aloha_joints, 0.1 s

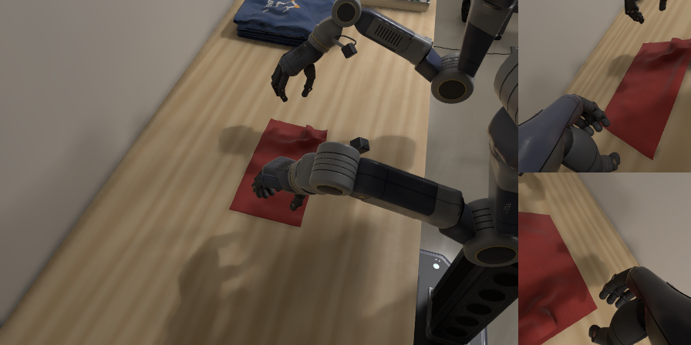R joints 24 9 -21 103 24 -78 -33, 471 -159 107, 3 1 -100, 84 54 3, 40, tips 15 19 125, 21 74 125, 4 75 125, -13 75 122, -28 77 109. L joints 21 -4 -11 115 24 -80 -40, 405 169 107, 4 -1 -100, -84 54 -4, 40, tips 15 -19 124, 21 -74 125, 4 -74 125, -13 -75 122, -28 -76 109. Torso joints 681. Base. Camera 280 662 778, 22 -61 -76, -95 -31 -3
[0.365, -0.078, -0.199, 2.012, 0.428, -1.400, -0.703, 0.42, 0.015, -0.019, 0.124, 0.021, -0.074, 0.125, 0.004, -0.074, 0.125, -0.013, -0.075, 0.122, -0.028, -0.076, 0.109, 0.411, 0.159, -0.363, 1.798, 0.426, -1.368, -0.570, 0.42, 0.015, 0.019, 0.125, 0.021, 0.074, 0.125, 0.004, 0.075, 0.125, -0.013, 0.075, 0.122, -0.028, 0.077, 0.109, 0.681, 0.000, 0.000, 0.000]

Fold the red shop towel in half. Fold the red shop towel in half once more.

[0.376, 0.033, -0.181, 1.958, 0.501, -1.538, -0.792, 0.42, 0.015, -0.019, 0.124, 0.021, -0.075, 0.125, 0.004, -0.075, 0.125, -0.013, -0.074, 0.122, -0.028, -0.077, 0.109, 0.413, 0.301, -0.359, 1.679, 0.529, -1.448, -0.667, 0.42, 0.015, 0.019, 0.125, 0.021, 0.074, 0.125, 0.004, 0.075, 0.125, -0.013, 0.074, 0.122, -0.028, 0.077, 0.109, 0.681, 0.000, 0.000, 0.000]
